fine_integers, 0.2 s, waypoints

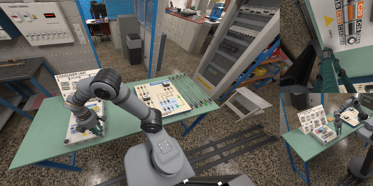R 324 328 82, -13 -8 -99, 89 43 -16, 30. Base. Camera 16 145 737, 65 -21 -73, -30 -95 0
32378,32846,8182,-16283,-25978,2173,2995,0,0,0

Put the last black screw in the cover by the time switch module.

32382,32847,8181,-16286,-25979,2182,4591,1,1,0
